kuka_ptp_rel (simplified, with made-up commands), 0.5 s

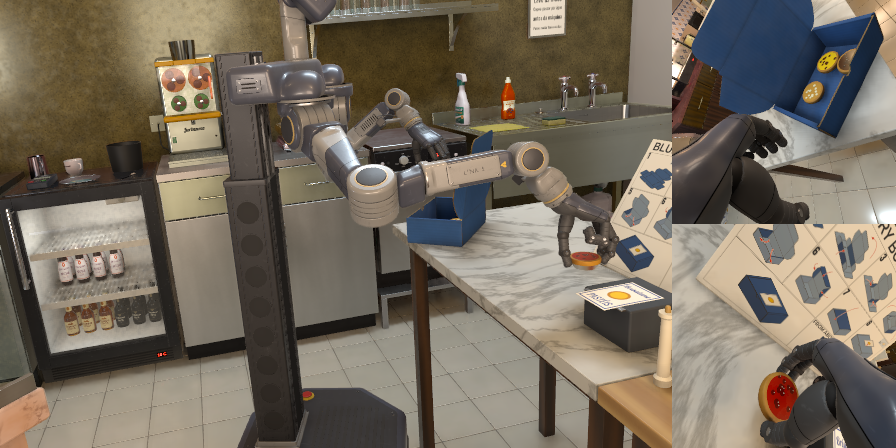R joints 54 70 -76 69 58 -58 -3, 636 -365 903, 5 -17 -98, 97 23 1, 54, tips 15 10 125, 24 79 126, 6 78 126, -10 40 63, -21 40 57. L joints 96 49 -64 121 79 -95 -41, 357 317 963, 13 11 -98, -64 77 0, 70, tips 15 -4 124, 21 -89 126, 4 -90 125, -13 -90 121, -27 -90 109. Torso joints 559. Base. Camera 309 -1526 1335, -13 95 -28, 99 11 -8

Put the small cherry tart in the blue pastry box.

R: PTP_REL {A1 5.49, A2 2.77, A3 0.43, A4 25.69, A5 1.81, A6 -11.26, A7 8.33}
R: GRIP(50.7)
L: PTP_REL {A1 -0.24, A2 0.22, A3 0.18, A4 -0.08, A5 0.13, A6 -0.02, A7 0.20}
L: GRIP(70.5)
SET_torso({t1 -1.1})
